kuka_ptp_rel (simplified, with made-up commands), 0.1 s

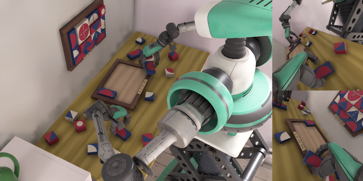R joints 62 64 -73 114 70 -46 4, 464 -158 62, -1 1 -100, 70 72 0, 38, tips 15 19 124, 24 72 126, 6 73 125, -10 42 56, -22 42 51. L joints 30 79 -45 119 105 -59 -68, 342 227 46, 0 0 -100, 3 100 0, 56, tips 15 -11 125, 24 -83 126, 6 -82 126, -10 -40 66, -22 -39 59. Torso joints 265. Base. Camera -163 788 1045, 42 -56 -72, -79 -61 1

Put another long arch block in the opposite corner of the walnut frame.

R: PTP_REL {A1 -0.71, A2 -2.61, A3 0.40, A4 0.36, A5 -7.12, A6 -3.73, A7 10.63}
R: GRIP(23.9)
L: GRIP(56.4)
